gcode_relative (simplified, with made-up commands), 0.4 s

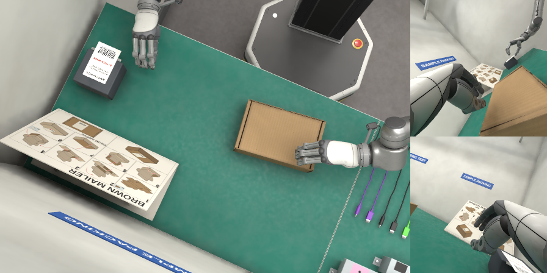R 472 -492 110, 74 29 -60, 62 4 78, 30, tips 15 27 134, 25 74 135, 7 74 135, -11 74 131. L 583 13 128, 32 -60 -73, -18 72 -67, 14, tips 16 -36 135, 25 -65 135, 6 -66 135, -11 -66 131. Base. Camera 794 -201 1414, -13 -5 -99, -34 94 0

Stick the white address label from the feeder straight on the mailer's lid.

T1 G91 G1 X-25.2 Y-73.3 Z-16.4 A-3.5 B-9.8 C-12.0 S30.3
T2 G91 G1 X0.0 Y0.0 Z0.0 A0.0 B0.0 C0.0 S13.8
